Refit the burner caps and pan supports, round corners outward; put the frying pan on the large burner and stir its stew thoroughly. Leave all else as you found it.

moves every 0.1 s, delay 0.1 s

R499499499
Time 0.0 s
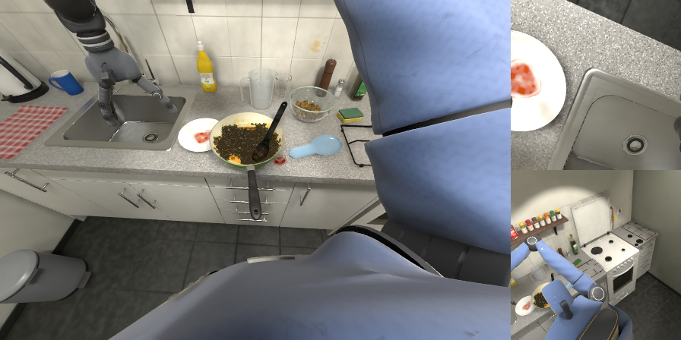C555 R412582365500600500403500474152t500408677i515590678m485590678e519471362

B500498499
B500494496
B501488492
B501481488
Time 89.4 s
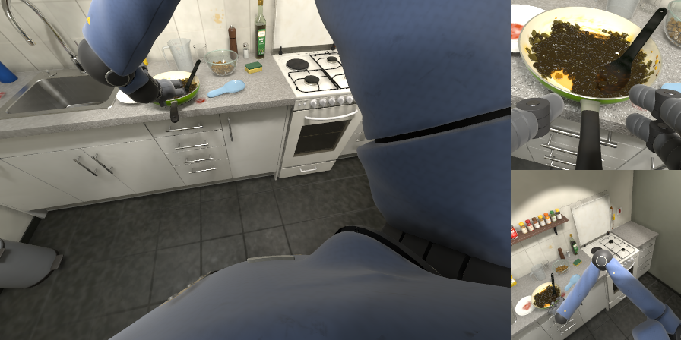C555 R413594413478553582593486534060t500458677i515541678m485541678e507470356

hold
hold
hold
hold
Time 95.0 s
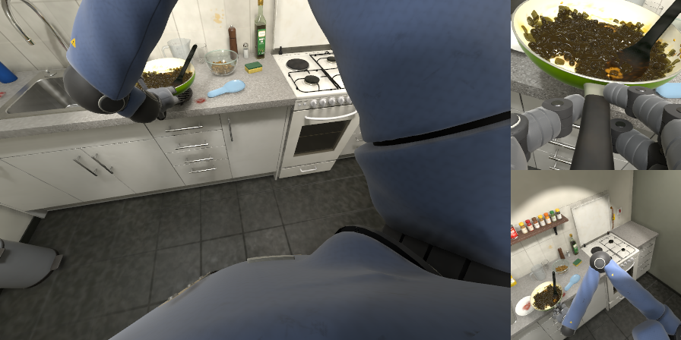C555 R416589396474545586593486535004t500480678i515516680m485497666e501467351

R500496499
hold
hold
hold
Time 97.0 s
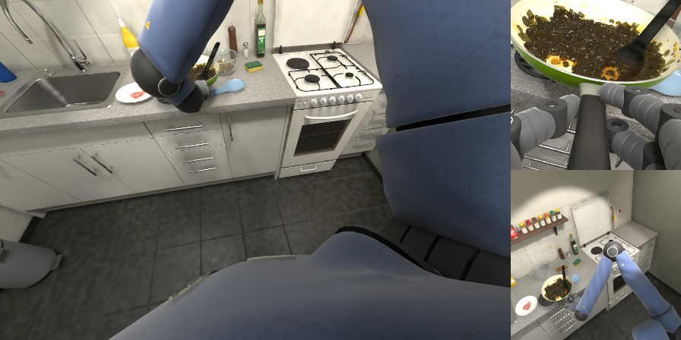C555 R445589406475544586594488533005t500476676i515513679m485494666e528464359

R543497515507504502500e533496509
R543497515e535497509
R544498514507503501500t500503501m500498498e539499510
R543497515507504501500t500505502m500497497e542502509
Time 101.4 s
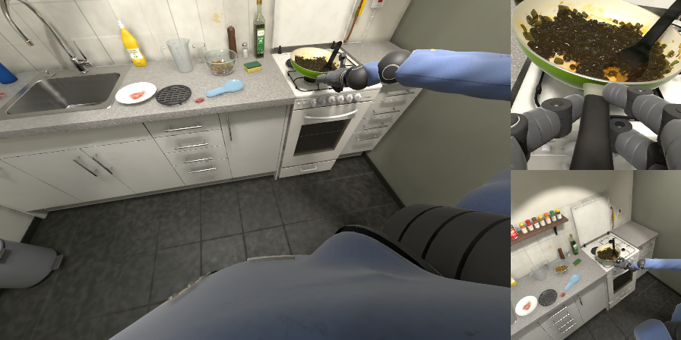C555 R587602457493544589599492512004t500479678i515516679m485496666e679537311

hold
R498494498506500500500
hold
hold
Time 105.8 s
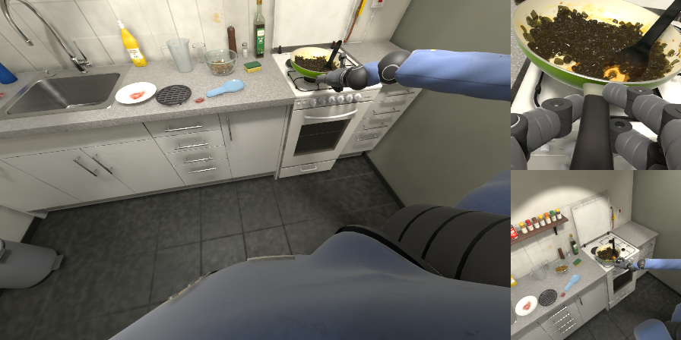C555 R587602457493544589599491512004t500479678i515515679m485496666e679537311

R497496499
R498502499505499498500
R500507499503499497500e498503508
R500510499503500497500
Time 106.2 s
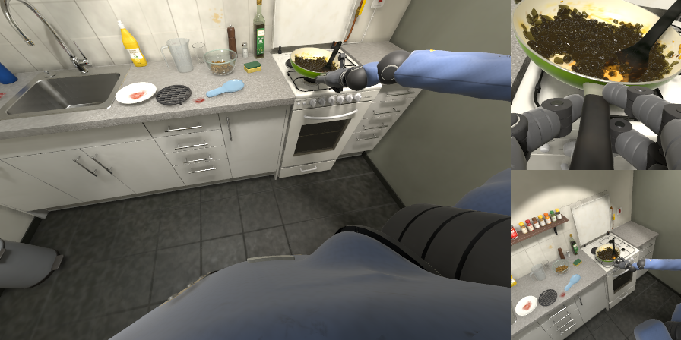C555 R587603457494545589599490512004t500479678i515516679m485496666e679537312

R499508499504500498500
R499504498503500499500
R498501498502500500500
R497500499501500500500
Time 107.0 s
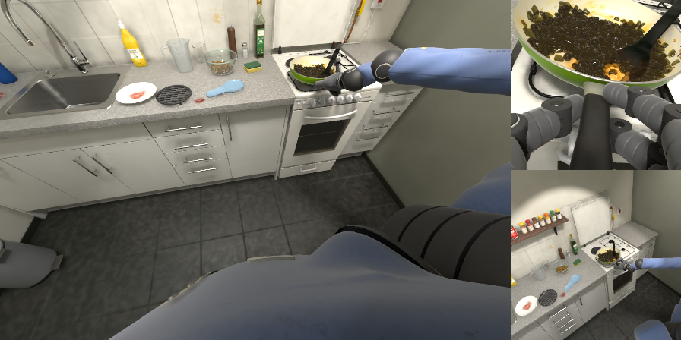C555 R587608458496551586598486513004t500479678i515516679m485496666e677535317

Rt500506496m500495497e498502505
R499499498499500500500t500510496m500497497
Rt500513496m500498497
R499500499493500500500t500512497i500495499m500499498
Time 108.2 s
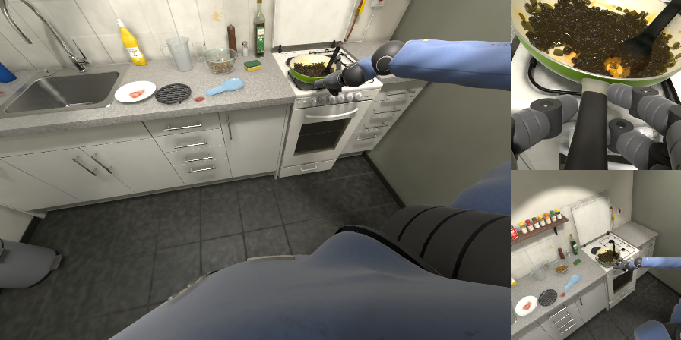C555 R587609458496555583598487513019t500470676i515521678m485501668e676533318

Rt500492500i500514500m500527505
Rt500499500i500505500
hold
hold
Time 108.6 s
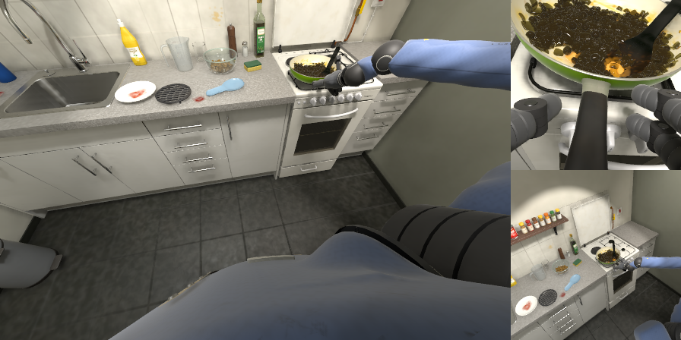C555 R587609458496556583598487513064t500456677i515543678m485541678e676533318

hold
hold
hold
R499497498
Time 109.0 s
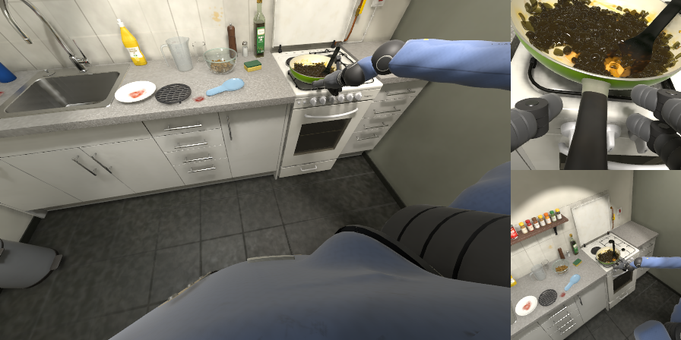C555 R587609458496556583598487513063t500457677i515542678m485541678e676533318

hold
hold
hold
hold
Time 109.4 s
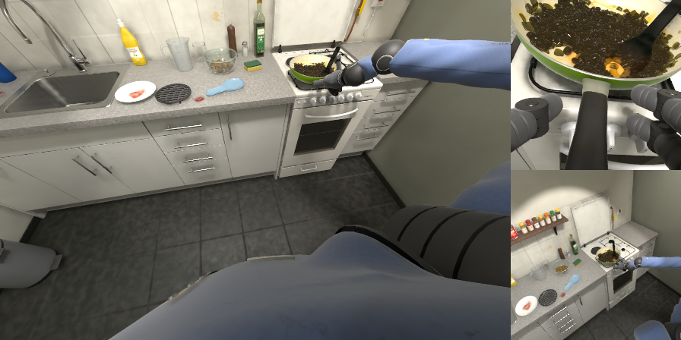C555 R587609457496556583598487513063t500457677i515542678m485541678e676533318

R499488498
R498476498
R497466499499499500500e503502496
R494459500498499501500e501498499
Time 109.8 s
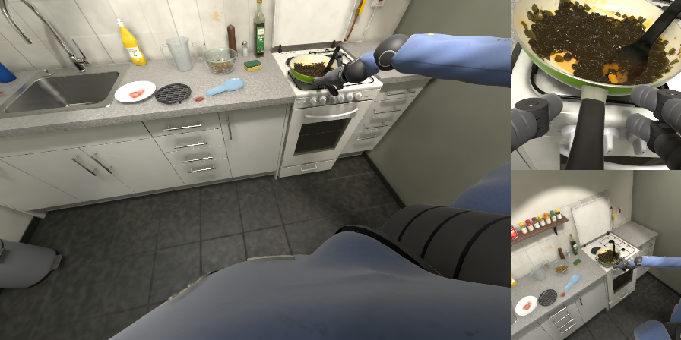C555 R587604457496555583598487513063t500457677i515542678m485541678e676533317

R486457500494498504500e494488509
R476458501490497507500e487480517
R469465502487496508500
R466471502486496509500
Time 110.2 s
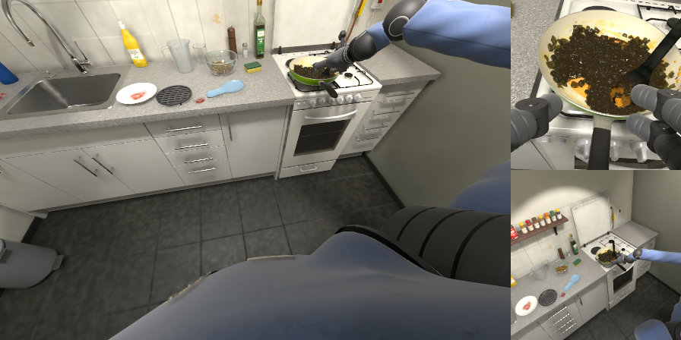C555 R581589458489562578598495518062t500457677i515542678m485541678e674530321

R464475502485496510500
R464477501485495510500
R465479501485495510500e479479521
R465482502485495510500
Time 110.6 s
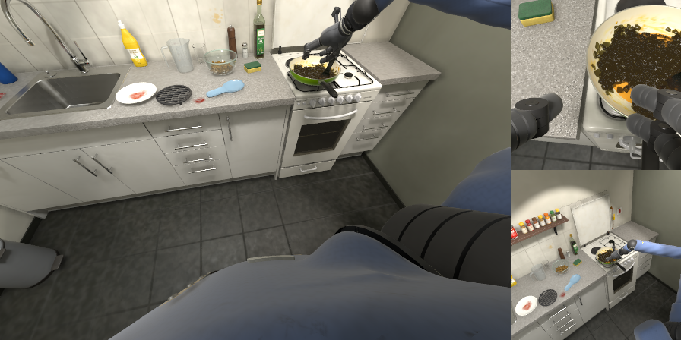C555 R566578459474574562596514523062t500457677i515542678m485541678e665520330

R465485502485495510500
R465488502485495510500
R466490502486495510500
R465491502486495511500
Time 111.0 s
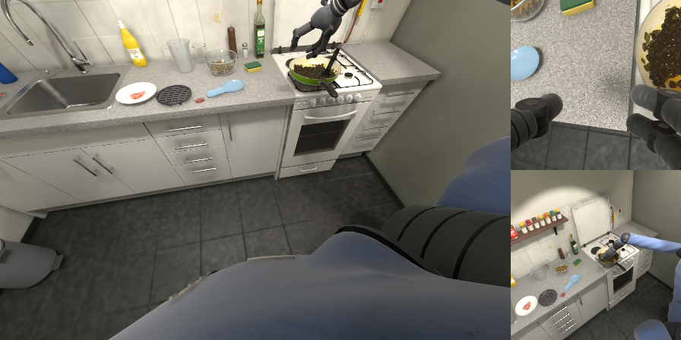C555 R550573460458581542591534524062t500457677i515542678m485541678e655512340

R466495502486495511500e475497523
R465496502486495510500
R465498502486495510500
R465500502486495511500
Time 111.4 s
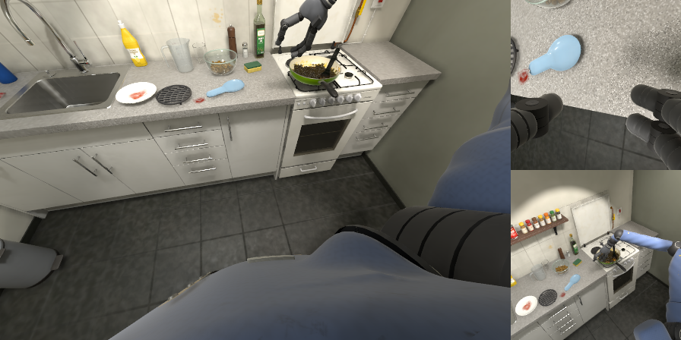C555 R534570460443580520582553521062t500457677i515542678m485541678e644510350

R466502502486495511500
R467502502487495510500
R472502501489496508500
R479500500492497506500
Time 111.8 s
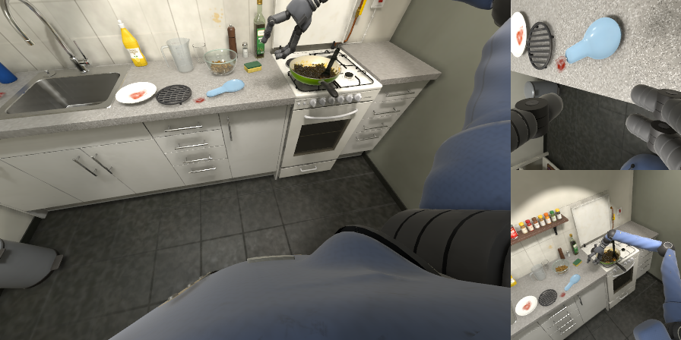C555 R519571461430572499571569513062t500457677i515542678m485541678e632513361

R489498499496499504500
hold
hold
hold
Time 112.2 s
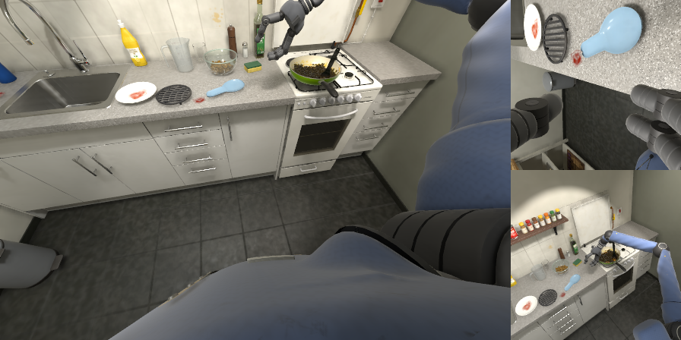C555 R514571462426567492566574509062t500457677i515542678m485541678e628516365

R499499499
B503498498
B509495494
B516492490
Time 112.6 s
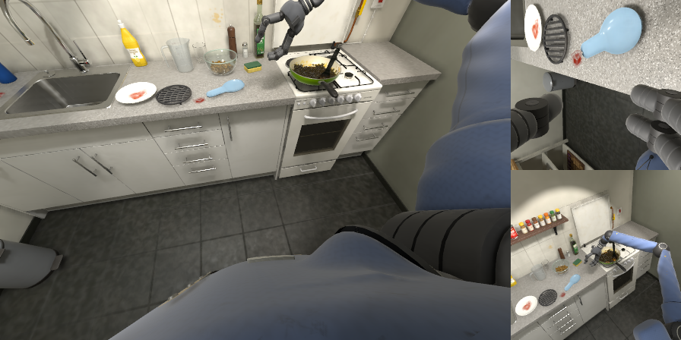C555 R514571462426567492566574509062t500457677i515542678m485541678e628516365

B522488487
B528484484
B533482480
B538479477
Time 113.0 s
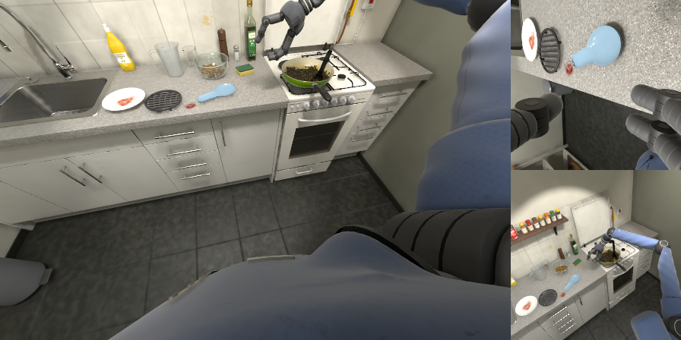C555 R514572462426567492566574509062t500457677i515542678m485541678e628516365

B542476475
B545474473
B547473471
B548473471
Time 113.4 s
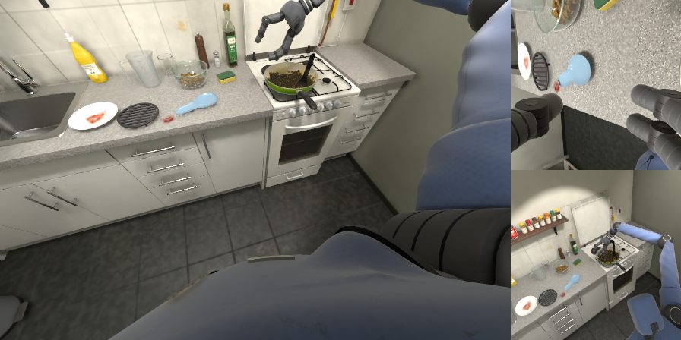C555 R514572462426567492566574509062t500457677i515542678m485541678e628516365

B550472470
B549472470
B548473471
B545474473
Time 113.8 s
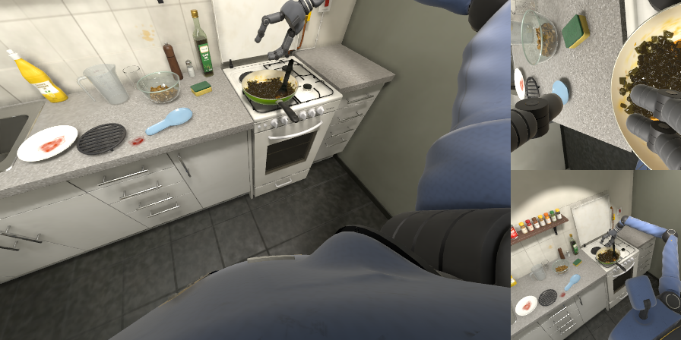C555 R514571462426567492566574509062t500457677i515542678m485541678e628516364

B543476474
B539478477
B534481480
B529484483
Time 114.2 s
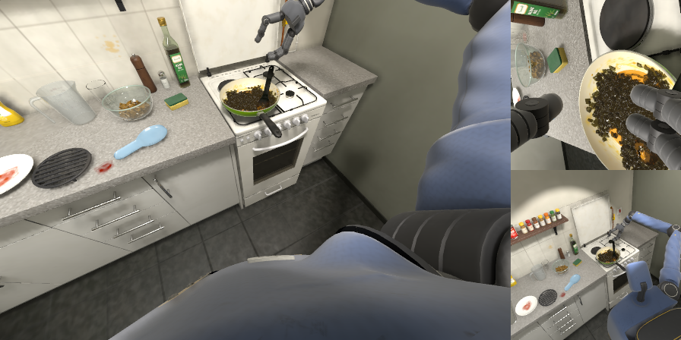C555 R514572461426567492566574509062t500457677i515542678m485541678e628516364

B523487486
B517491489
B511494493
hold
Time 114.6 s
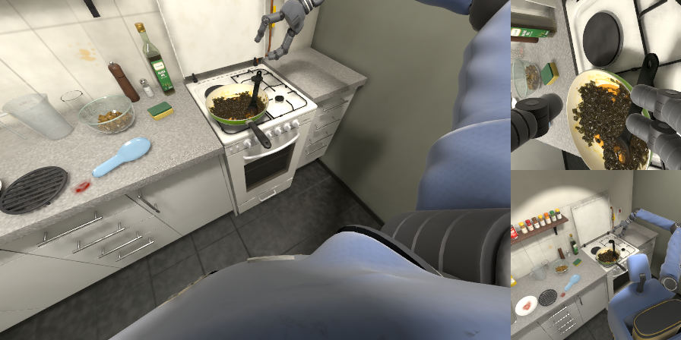C555 R513571461426567492566574509062t500457677i515542678m485541678e628516364

hold
hold
hold
hold
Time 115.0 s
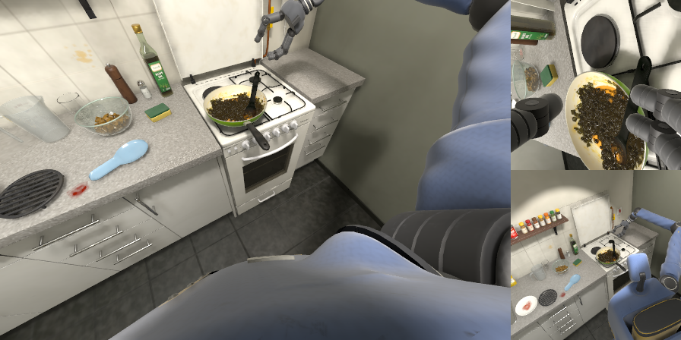C555 R513571462426567492566574510062t500457677i515542678m485541678e628516365

hold
hold
hold
R500506498t500505500i500496500m500496500
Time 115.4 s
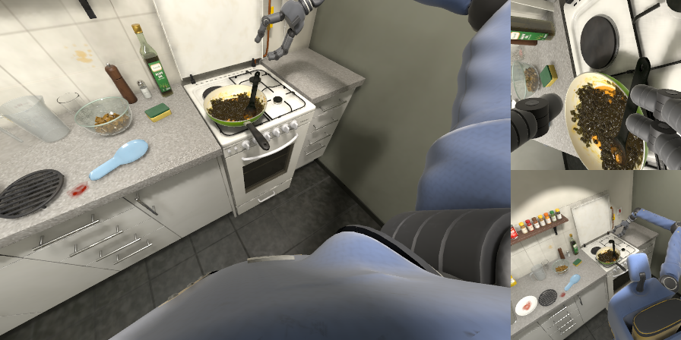C555 R514572462426567492566574509062t500457677i515542678m485541678e628516365

R501515499i500495500m500495500
R502524500t500505500i500495500
R502528500t500506500i500495500m500495500
R501523500i500495500m500495500
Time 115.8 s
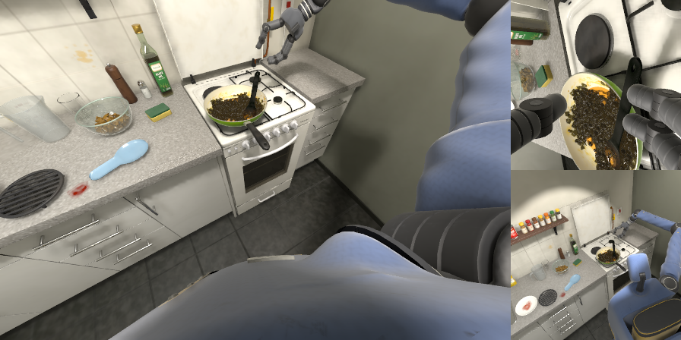C555 R514578462426567492566574509054t500461677i515538678m485538678e629519365

R501515499t500503499i500498500m500498500
R500507498t500508498i500493499m500494499
Rt500501500i500498500m500499500
hold
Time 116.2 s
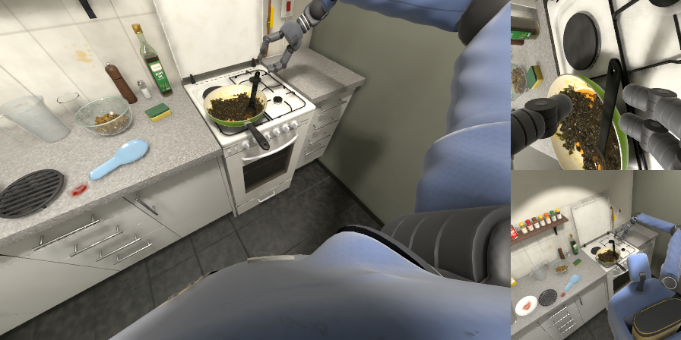C555 R515586462426567492566574509044t500467676i515534678m485533678e629523365

Rt500497501
hold
Rt500499500
R498503498
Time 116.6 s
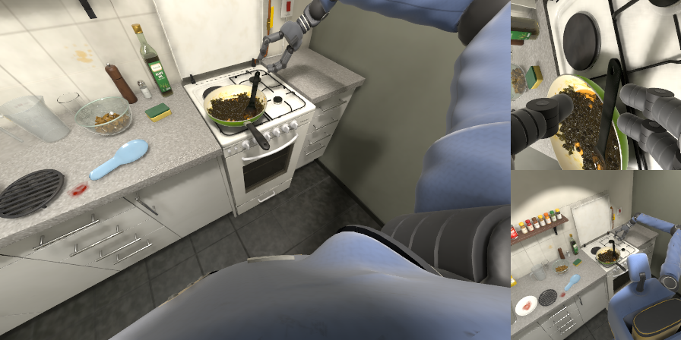C555 R515586462426567492566574509043t500467677i515532678m485532678e629523365

R495511498
R491518497
R489523497
R488523497
